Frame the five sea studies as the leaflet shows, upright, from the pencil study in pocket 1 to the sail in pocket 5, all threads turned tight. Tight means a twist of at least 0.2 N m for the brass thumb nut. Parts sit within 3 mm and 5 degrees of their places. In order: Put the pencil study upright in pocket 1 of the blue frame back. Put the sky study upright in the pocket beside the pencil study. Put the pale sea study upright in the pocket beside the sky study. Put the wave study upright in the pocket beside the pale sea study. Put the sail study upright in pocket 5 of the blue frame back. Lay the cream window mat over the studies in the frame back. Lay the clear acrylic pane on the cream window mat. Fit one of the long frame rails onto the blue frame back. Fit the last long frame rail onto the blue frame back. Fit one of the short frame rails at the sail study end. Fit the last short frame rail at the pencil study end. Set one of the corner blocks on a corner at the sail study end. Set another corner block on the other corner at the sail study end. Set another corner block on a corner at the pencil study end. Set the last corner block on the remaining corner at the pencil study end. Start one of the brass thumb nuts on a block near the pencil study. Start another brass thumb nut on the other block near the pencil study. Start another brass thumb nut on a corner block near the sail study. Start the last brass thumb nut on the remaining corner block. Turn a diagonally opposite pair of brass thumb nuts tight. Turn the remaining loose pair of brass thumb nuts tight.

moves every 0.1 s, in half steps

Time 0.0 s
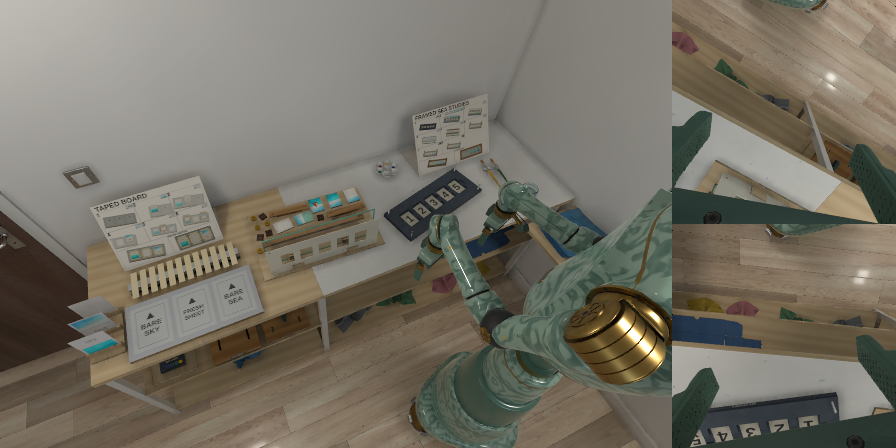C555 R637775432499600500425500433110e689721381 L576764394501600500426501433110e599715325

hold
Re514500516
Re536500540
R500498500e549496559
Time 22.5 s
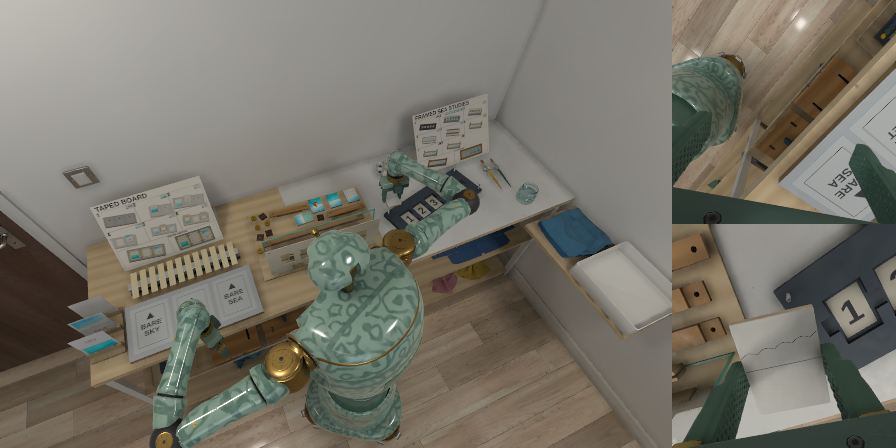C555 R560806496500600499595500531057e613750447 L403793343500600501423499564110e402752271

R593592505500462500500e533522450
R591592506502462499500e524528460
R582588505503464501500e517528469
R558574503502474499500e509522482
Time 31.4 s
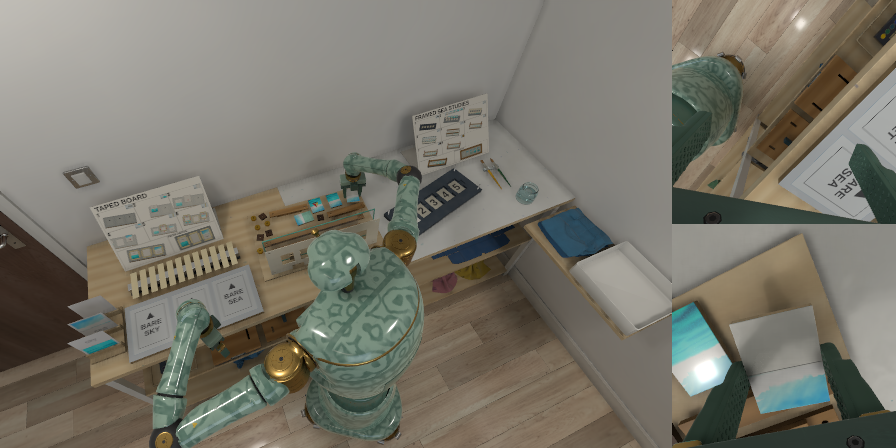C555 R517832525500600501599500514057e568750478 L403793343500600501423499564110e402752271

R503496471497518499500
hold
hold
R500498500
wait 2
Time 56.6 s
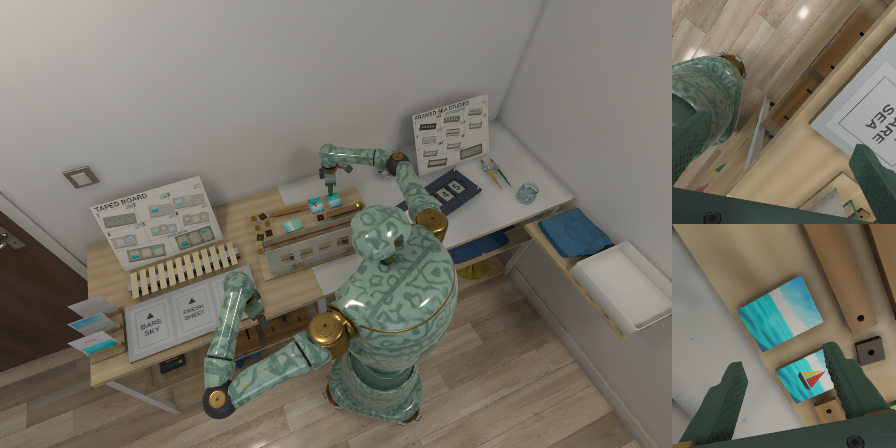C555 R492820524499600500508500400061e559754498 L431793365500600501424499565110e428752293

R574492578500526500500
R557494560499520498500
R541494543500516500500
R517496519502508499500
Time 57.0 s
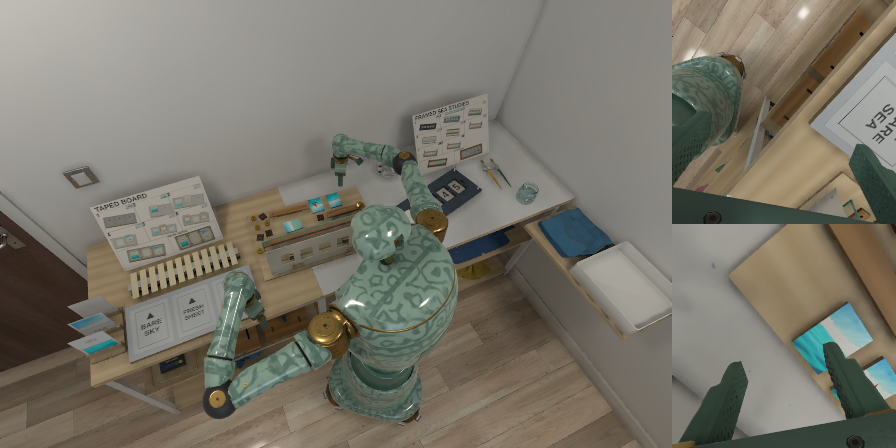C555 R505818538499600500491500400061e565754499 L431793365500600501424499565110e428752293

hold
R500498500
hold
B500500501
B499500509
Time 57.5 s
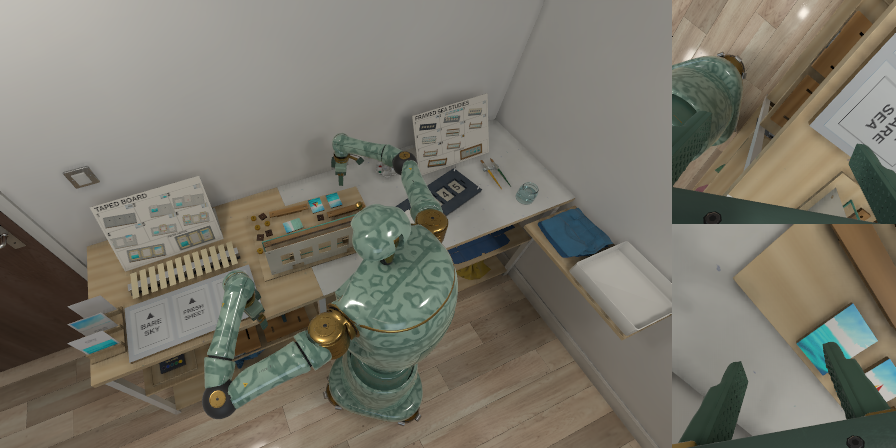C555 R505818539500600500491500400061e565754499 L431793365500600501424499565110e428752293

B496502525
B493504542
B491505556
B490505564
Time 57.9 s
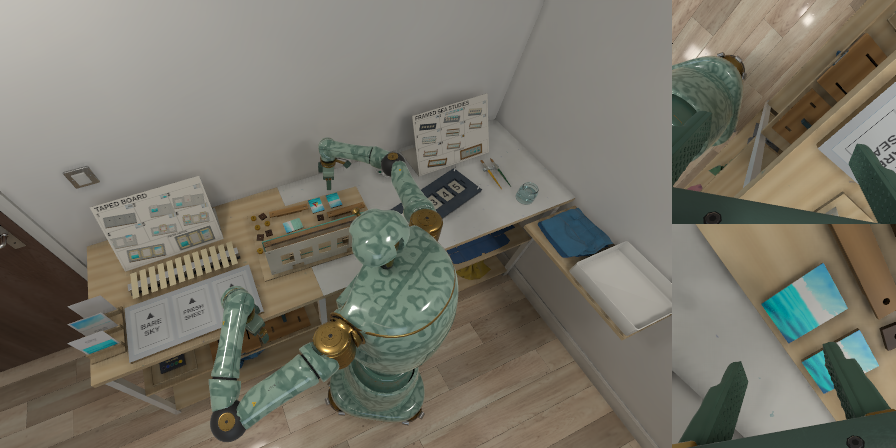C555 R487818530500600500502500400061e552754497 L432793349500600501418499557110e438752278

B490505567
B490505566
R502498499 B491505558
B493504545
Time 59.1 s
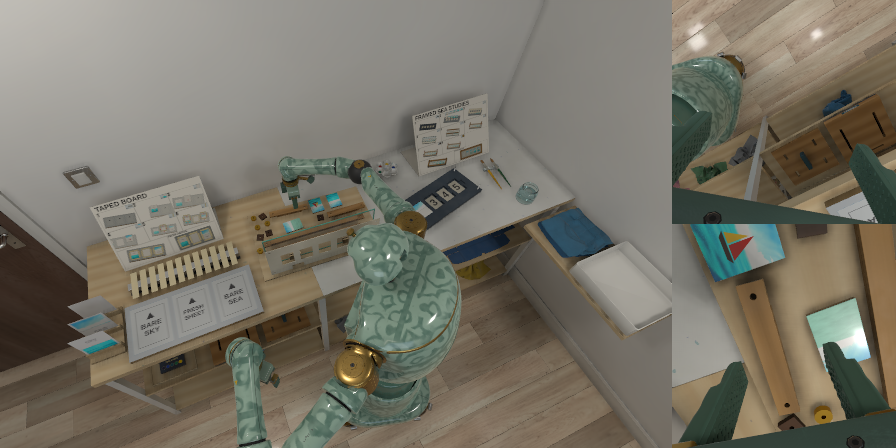C555 R453818505500600500526500403061e523753489 L442793317500600501407499536110e464752249

R506520464500488500500
R510530444500480500500
R512534437500478500500
R509536448500482500500
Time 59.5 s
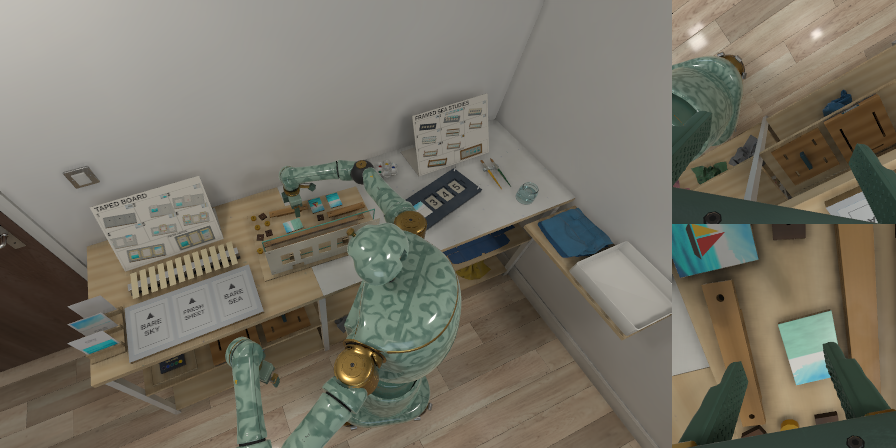C555 R454824495500600501537501407061e526756490 L442793317500600501407499536110e464752249

R506530468498488501500
R503518484
R502506495
hold
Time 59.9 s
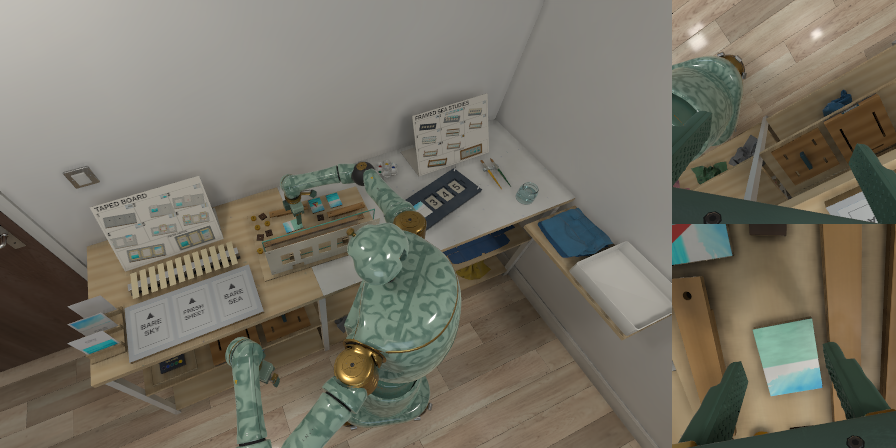C555 R455828491500600500542500409061e526758490 L442793317500600501407499536110e464752249

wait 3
R499498498
R497498499
hold
hold
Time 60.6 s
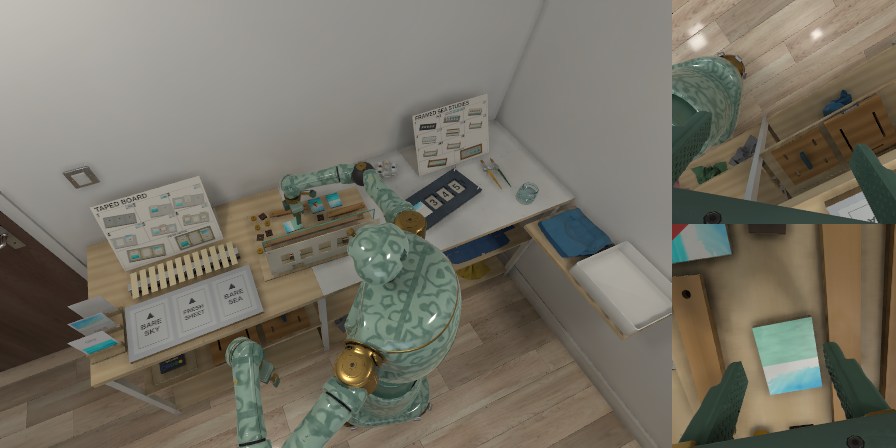C555 R455828491500600500542500409061e526758490 L442793317500600501407499536110e464752249

hold
R490516495500502500460
R477532489500506500460
R474538488500506500460
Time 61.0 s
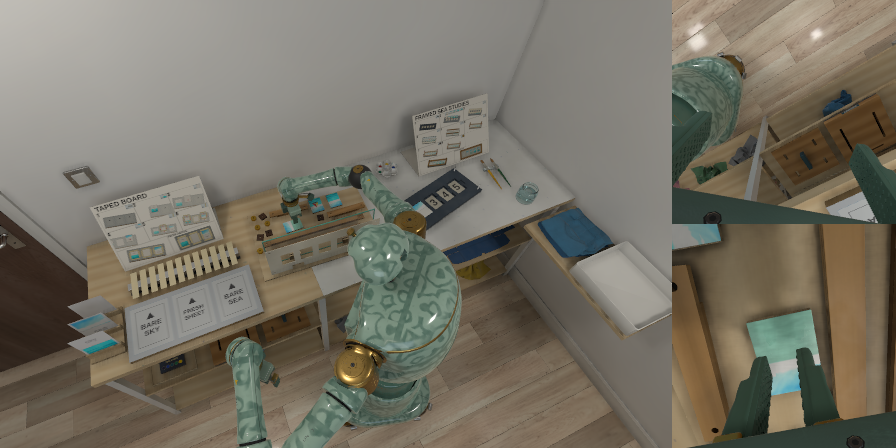C555 R452832490500600500541500409021e523760488 L442793317500600501407499536110e464752249

R480532492502504499479
R490526495
R497518497
R500516500
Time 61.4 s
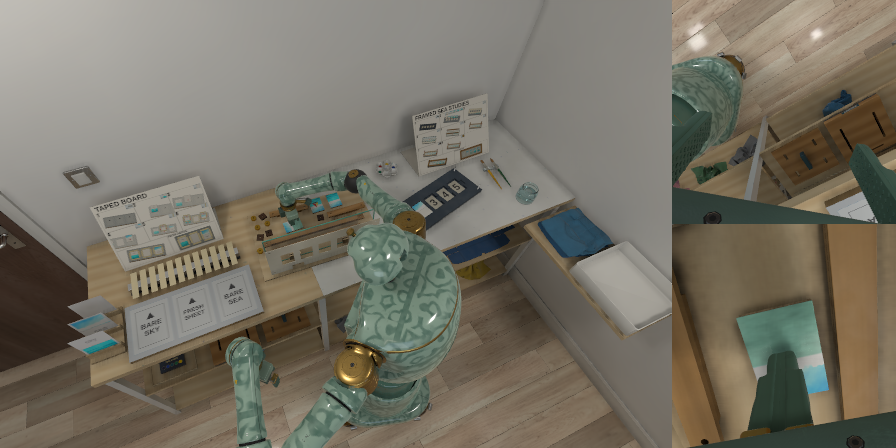C555 R450838489500600500539500408000e519763485 L442793317500600501407499536110e464752249

R502516499
hold
hold
R499502503
R496504508
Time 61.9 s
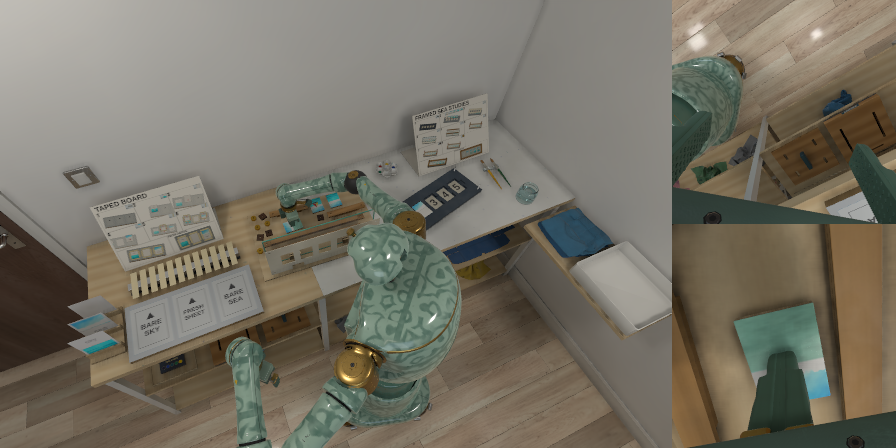C555 R450839489500600500539500408000e519764485 L442793317500600501407499536110e464752249

R496504512
R496504514
R498500513
R498496511
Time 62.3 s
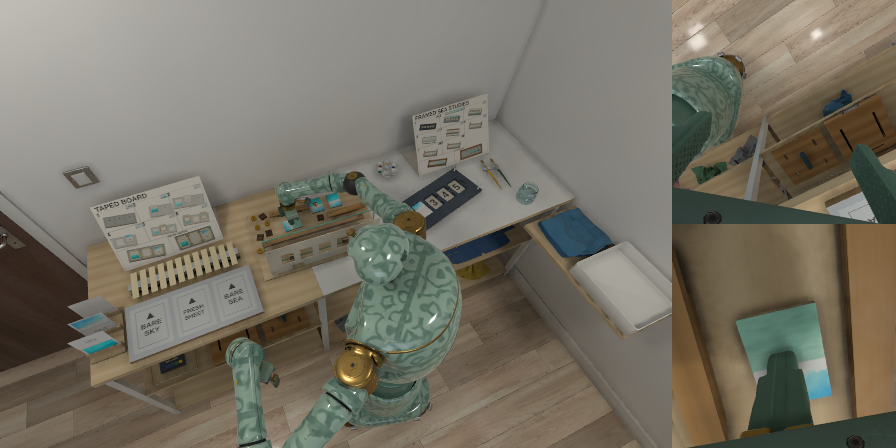C555 R449839491500600500539500408000e518764484 L442793317500600501407499536110e464752249

R498486507
R499478503
R500482500
hold
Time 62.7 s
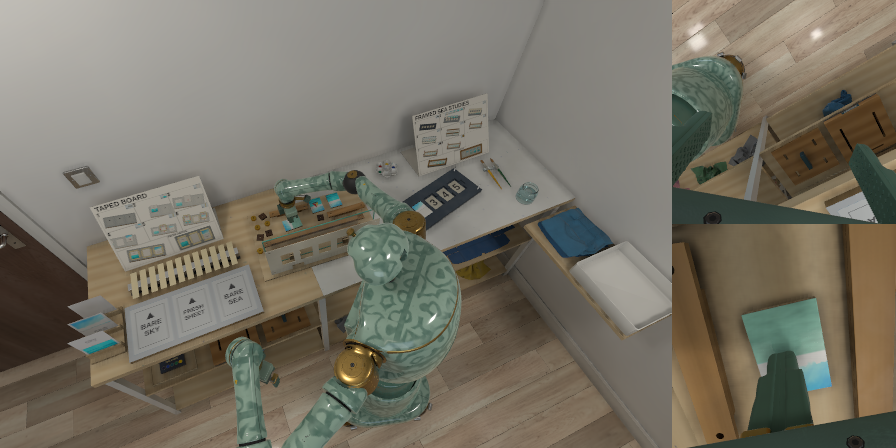C555 R448836492500600500539500408000e518763485 L442793317500600501407499536110e464752249

hold
R507474502500500500540
R514452504500500500540
R524454507498500501540
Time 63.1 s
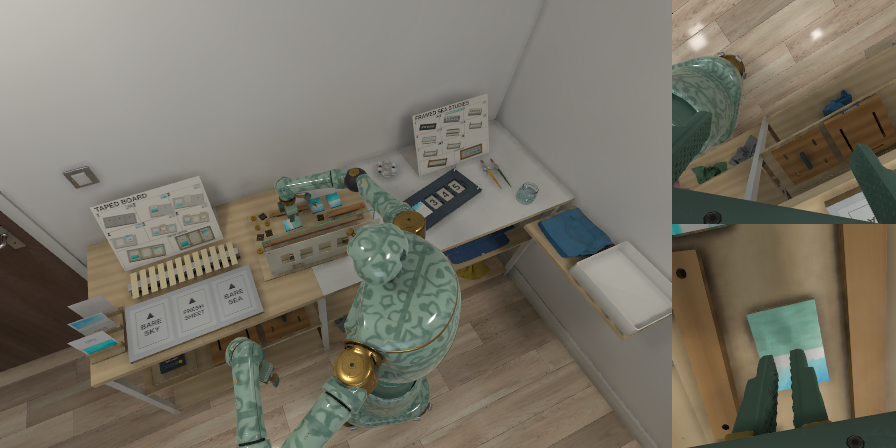C555 R449832492500600501539501408027e520760486 L442793317500600501407499536110e464752249

R531474508498500501540e531478521
R522488507500500500529
R509496501
hold
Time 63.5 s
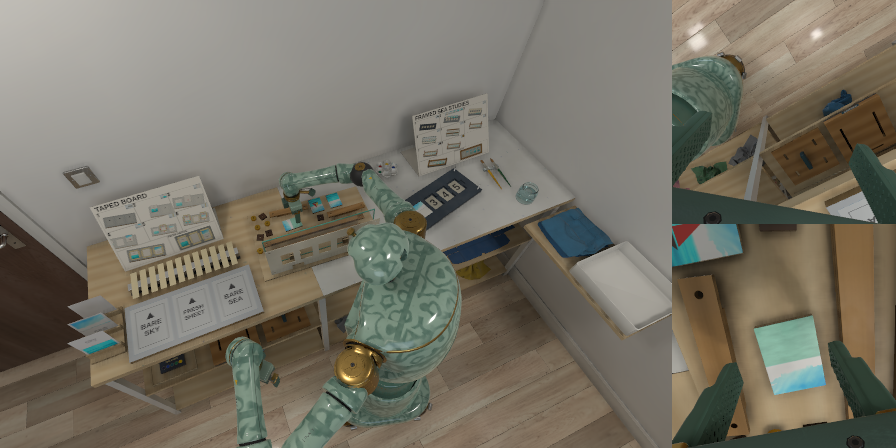C555 R454828494500600500539500408069e525758489 L442793317500600501407499536110e464752249

hold
R489520493
R479538488
R476546487
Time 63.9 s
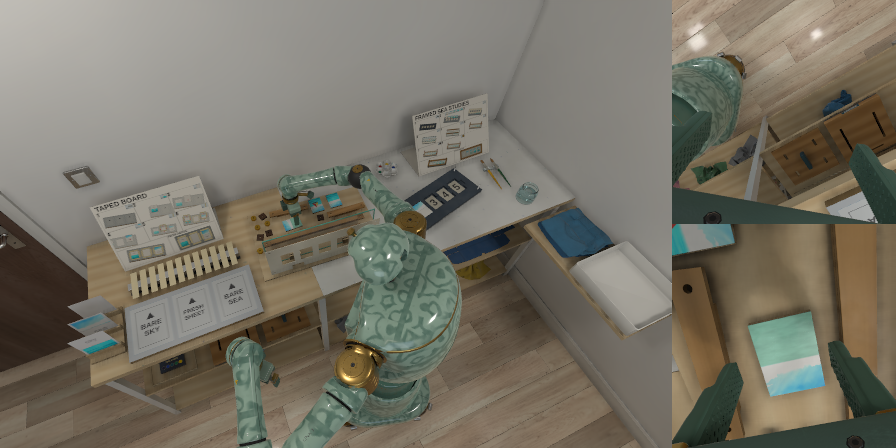C555 R451832492500600500539500408069e522760487 L442793317500600501407499536110e464752249

R481542490
R492536494
R497528499
R500516500
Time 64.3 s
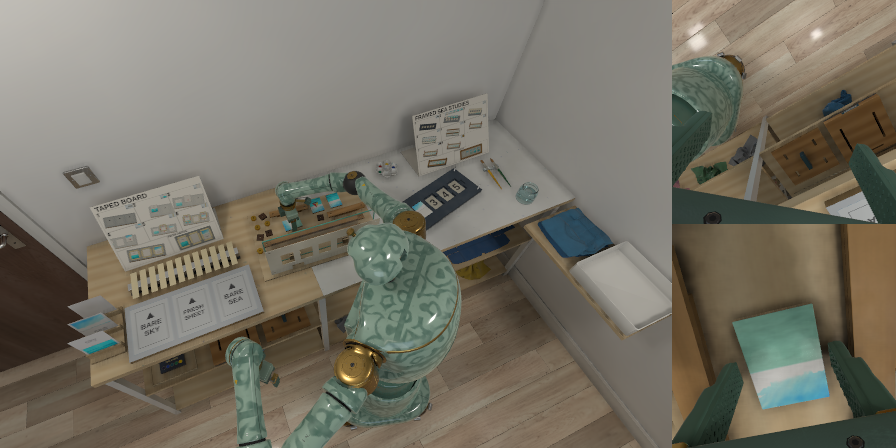C555 R449840491500600500539500408069e518764484 L442793317500600501407499536110e464752249

hold
hold
R502500499500500500460
R502500499500500500460
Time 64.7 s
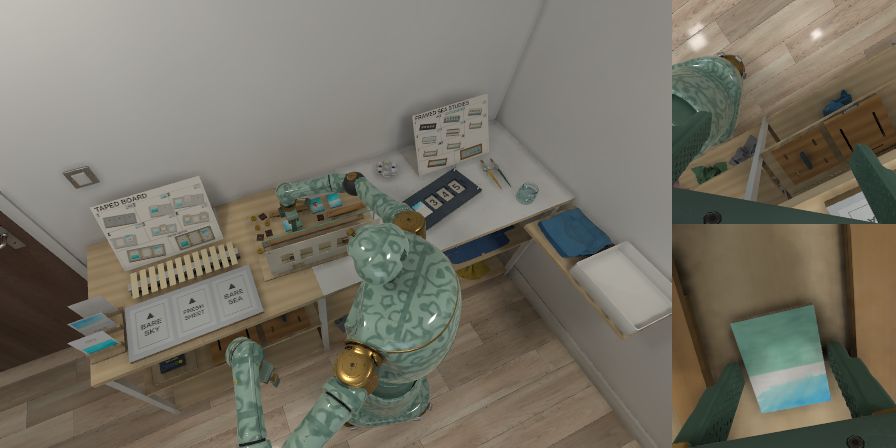C555 R449841491500600500539500408058e518765484 L442793317500600501407499536110e464752249

R502500499500500500460
R500500500500500500490
R500500500500500500490
R500500500500500500490
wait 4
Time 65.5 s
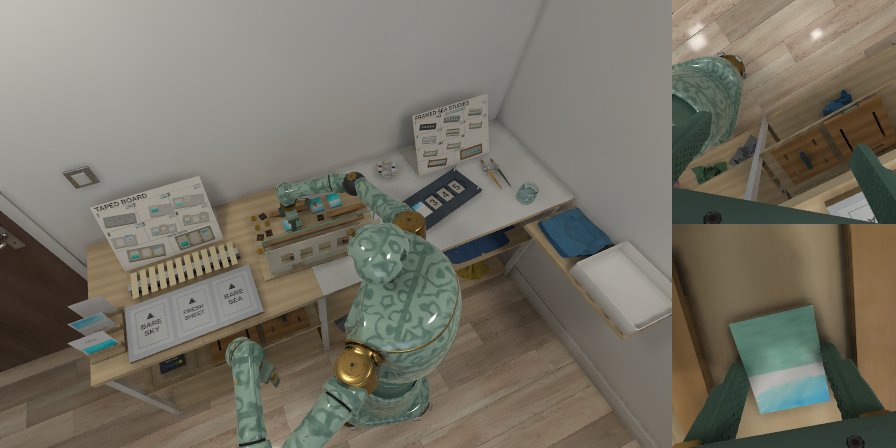C555 R449841491500600500539500408057e518765484 L442793317500600501407499536110e464752249

R507474502
R518450504500502500500
R557448516500508500500
R596464525500512500500
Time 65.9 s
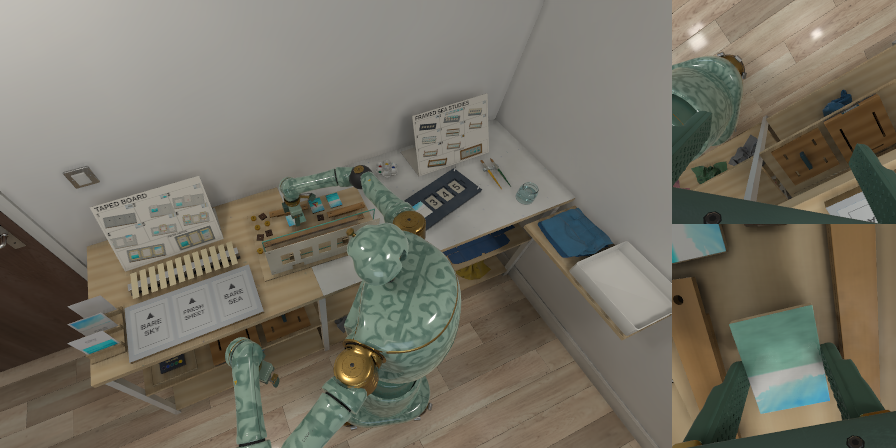C555 R456833493499600501536501407057e524761489 L442793317500600501407499536110e464752249

R620474534500516500500
R625480534497516499500
R625482534497516497500
R627482536499516498500
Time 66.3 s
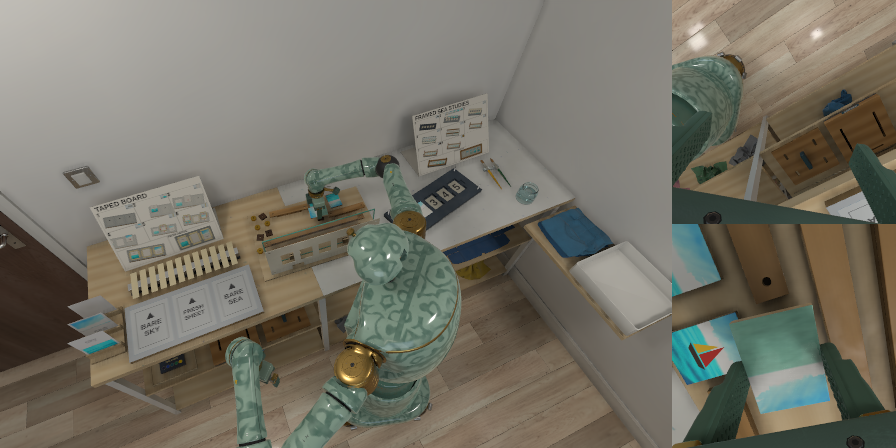C555 R478829499499600500526500404057e549756497 L442793317500600501407499536110e464752249

R629482535499516498500
R626482534499516498500
R625482534499516498500
R616484533499514498500
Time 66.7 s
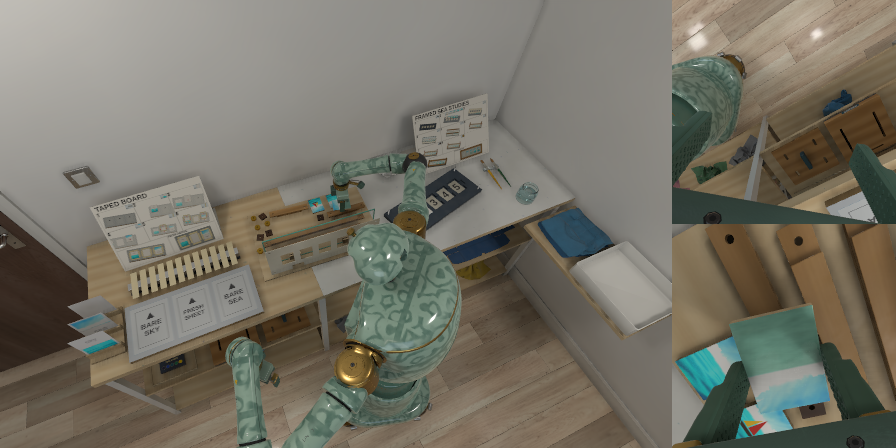C555 R507825507499600500514501401057e575753497 L442793317500600501407499536110e464752249

R596488525499512498500
R568492518499510498500
R535494509
R512498504
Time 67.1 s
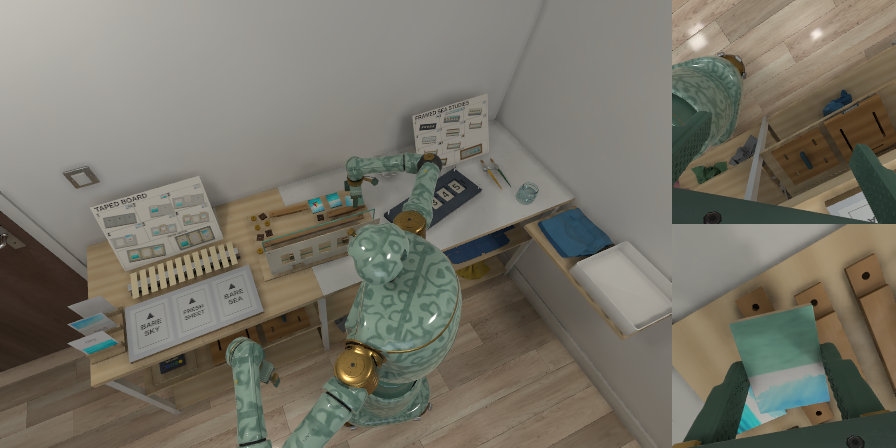C555 R519824510500600500508500400057e588751494 L442793317500600501407499536110e464752249

hold
hold
R502498499
B501499491
B503498475
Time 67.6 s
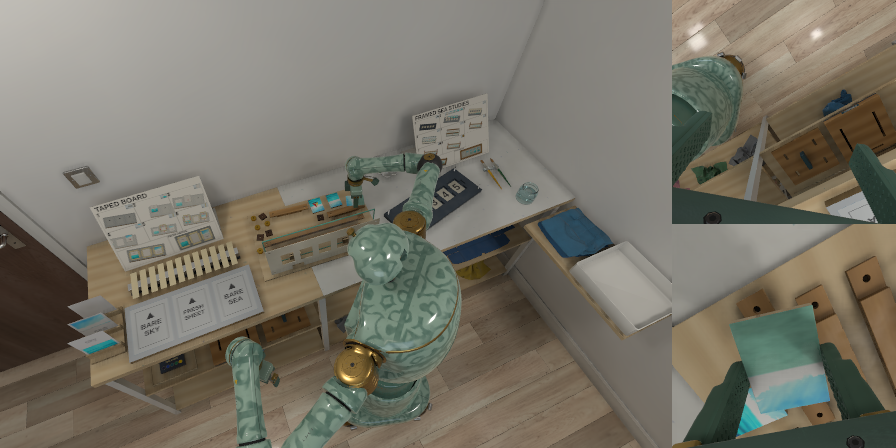C555 R521824510501600500508500400057e589751494 L441793318500600501407499537110e463752250

B506496458
B508494445
B508493436
B508493432
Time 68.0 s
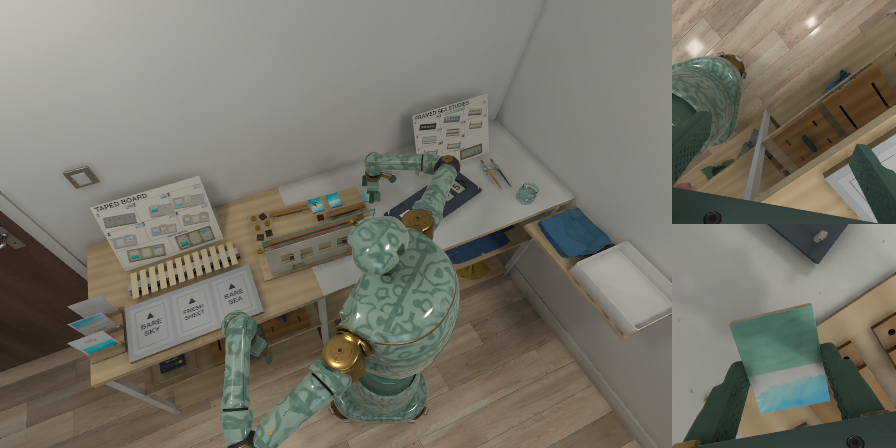C555 R542824517500600500493500400057e607751490 L435793339500600501413499550110e446752268

B508493435
B508494441
B506495455
B504497472
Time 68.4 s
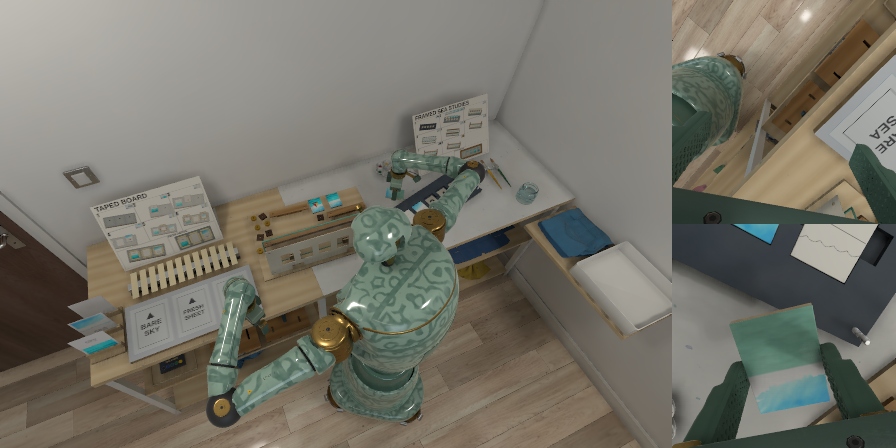C555 R567824520500600500476500403057e627751482 L432793362500600500423500564110e431752290

B502499489
hold
hold
hold
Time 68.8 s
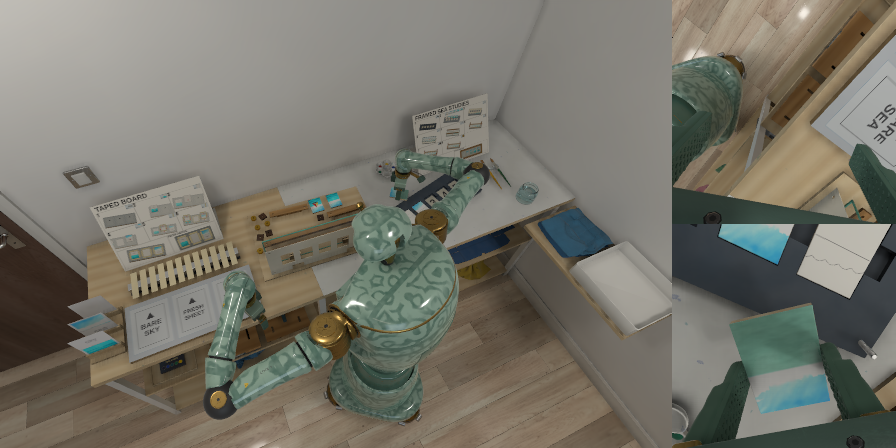C555 R570824520500600500474500403057e629751482 L431793365500600501424499565110e429752293

hold
hold
hold
R523500500500510500500
